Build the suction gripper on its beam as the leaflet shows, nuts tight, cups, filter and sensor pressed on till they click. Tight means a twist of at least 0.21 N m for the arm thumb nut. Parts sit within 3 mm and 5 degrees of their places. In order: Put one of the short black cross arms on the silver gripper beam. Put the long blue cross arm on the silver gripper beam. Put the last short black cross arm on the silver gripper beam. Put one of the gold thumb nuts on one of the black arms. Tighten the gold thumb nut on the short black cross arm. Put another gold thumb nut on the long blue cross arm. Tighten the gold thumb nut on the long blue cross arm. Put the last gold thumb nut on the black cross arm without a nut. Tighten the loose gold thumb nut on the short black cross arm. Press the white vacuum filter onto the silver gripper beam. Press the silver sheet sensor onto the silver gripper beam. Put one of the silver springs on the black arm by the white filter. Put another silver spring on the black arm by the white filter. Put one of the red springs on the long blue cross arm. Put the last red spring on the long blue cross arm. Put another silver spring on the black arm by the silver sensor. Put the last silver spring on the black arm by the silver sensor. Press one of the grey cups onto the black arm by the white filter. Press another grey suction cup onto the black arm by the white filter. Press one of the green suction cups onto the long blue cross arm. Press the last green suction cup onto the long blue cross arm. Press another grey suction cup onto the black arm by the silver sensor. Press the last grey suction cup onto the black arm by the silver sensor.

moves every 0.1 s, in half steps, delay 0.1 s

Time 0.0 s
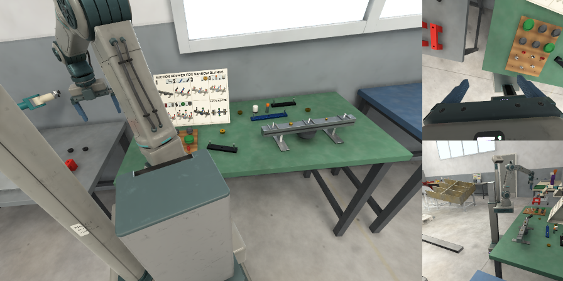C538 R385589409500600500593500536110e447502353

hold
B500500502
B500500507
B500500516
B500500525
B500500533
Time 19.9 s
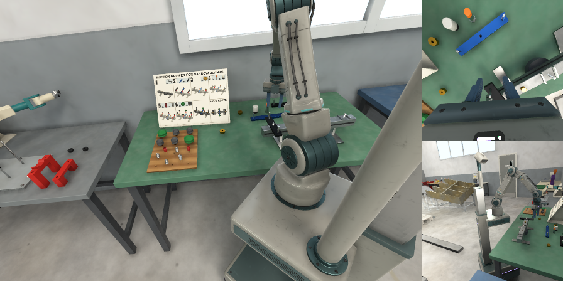C538 R563627466500600500590500456044e544514399

R524538559502566501500
R524540559500566500500
R523544561500566500500
R525546562503564499500
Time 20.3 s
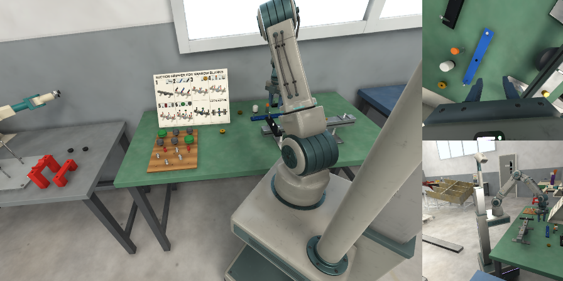C538 R568634477500600499562500422044e541525413

R525546557503556499500
R520544550502546501500
R512540535500530500500
R509530518500518500500
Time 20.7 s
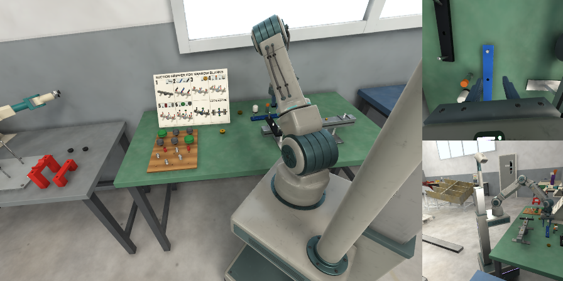C538 R573645491500600500518500402044e540538425

R504516506503508499500
hold
R498500499500500500500
hold
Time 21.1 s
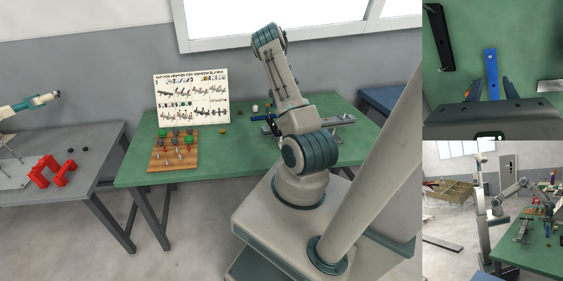C538 R575649493500600500510500400044e540542428

hold
hold
R500512500
R502526501
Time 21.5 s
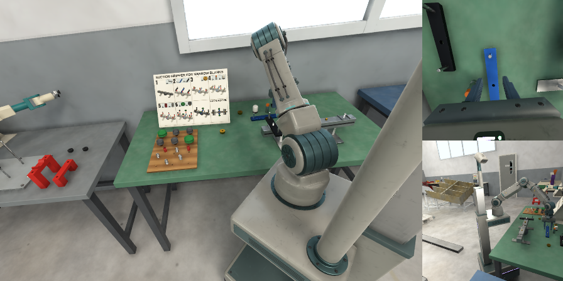C538 R575649493500600500510500400044e540542428

R502538501
R502542501
R500538500
R500530500
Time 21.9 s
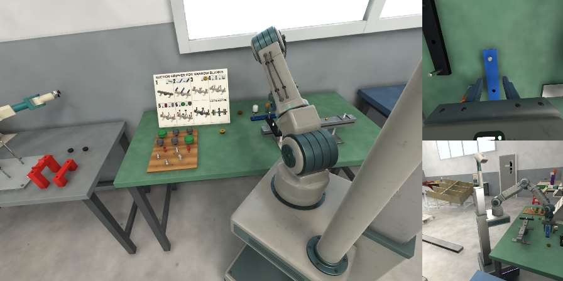C538 R575655493500600500510500400044e541546430

R500516500
hold
hold
R501500498500500500460
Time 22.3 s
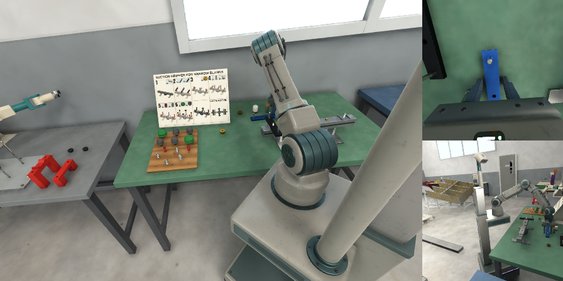C538 R575660493500600500510500400044e541548432

R501500498500500500460
R500500500500500500470
hold
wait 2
R500482500
